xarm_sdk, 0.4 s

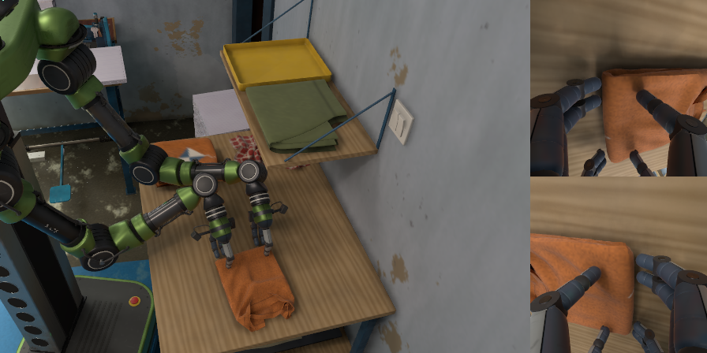R 560 -49 885, 14 -19 -97, -52 82 -24, 41, tips 0 -30 146, 12 29 147, -12 29 147. L 673 14 882, 11 -28 -96, 40 -87 30, 41, tips 0 30 146, 12 -29 147, -12 -28 146. Base. Camera 679 -888 2057, -1 72 -70, 100 8 6
right.set_servo_cartesian([560.2, -48.8, 885.4, -166.3, 0.6, -147.5])
right.set_gripper_position(278)
right.move_thumb(0.0, -29.6, 145.6)
right.move_index(11.5, 28.6, 146.8)
right.move_middle(-11.5, 28.8, 146.7)
left.set_servo_cartesian([673.1, 14.1, 881.7, 162.8, 0.9, 24.3])
left.set_gripper_position(278)
left.move_thumb(0.0, 29.9, 145.9)
left.move_index(11.5, -28.7, 147.2)
left.move_middle(-11.5, -28.1, 146.3)
base.move(0.0, 0.0, 0.0)

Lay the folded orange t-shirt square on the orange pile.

right.set_servo_cartesian([559.1, -50.6, 864.7, -166.7, 0.3, -147.5])
right.set_gripper_position(277)
right.move_thumb(0.0, -29.2, 145.5)
right.move_index(11.5, 28.0, 146.8)
right.move_middle(-11.5, 29.0, 146.6)
left.set_servo_cartesian([671.3, 10.7, 858.6, 162.8, 0.9, 24.4])
left.set_gripper_position(276)
left.move_thumb(0.0, 30.0, 145.9)
left.move_index(11.5, -28.9, 147.1)
left.move_middle(-11.5, -28.2, 146.2)
base.move(0.0, -0.2, 0.0)
